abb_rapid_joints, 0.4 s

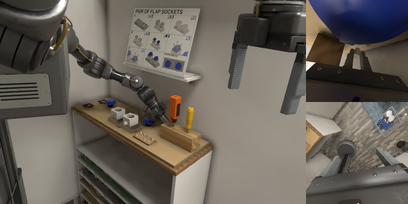R joints -27 136 36 114 -71 35 145, 441 -395 467, 0 0 -100, 0 -100 0, 110. L joints 35 46 -55 77 -31 -5 -130, 612 308 47, 55 -47 -69, 65 76 0, 19. Torso joints 917. Base. Camera 163 -661 570, 32 88 -35, 95 -32 5
T_ROB_R: MoveAbsJ [-27.5,135.7,36.2,114.1,-71.2,35.3,145.2], vmax, fine, tool0;
T_ROB_R: g_MoveTo 110.0;
T_ROB_L: MoveAbsJ [35.2,45.9,-55.2,77.1,-30.7,-5.3,-129.5], vmax, fine, tool0;
T_ROB_L: g_MoveTo 18.9;
Set_torso [916.7];
Set_base [0.0,0.0,0.0];

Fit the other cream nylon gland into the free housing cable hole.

T_ROB_R: MoveAbsJ [-27.4,135.7,36.3,114.1,-71.2,35.3,145.3], vmax, fine, tool0;
T_ROB_L: MoveAbsJ [27.3,46.2,-51.6,95.2,-23.9,-37.1,-109.6], vmax, fine, tool0;
T_ROB_L: g_MoveTo 0.0;
